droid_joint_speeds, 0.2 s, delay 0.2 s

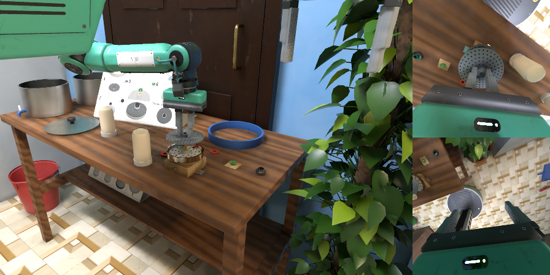R joints -21 128 9 142 -79 53 -121, 357 -321 1118, 1 -1 -100, 0 -100 1, 110. L joints 41 29 -72 110 -132 95 101, 442 82 864, -1 1 -100, -49 87 1, 21. Torso joints 761. Camera -37 -487 1167, 65 65 -39, 71 -70 1

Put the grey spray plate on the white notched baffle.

[0.00, 0.00, 0.00, 0.00, 0.00, 0.00, 0.00, 0.00, -0.04, 0.00, -0.03, -0.06, -0.05, -0.07, -0.03, 1.00, 0.000]
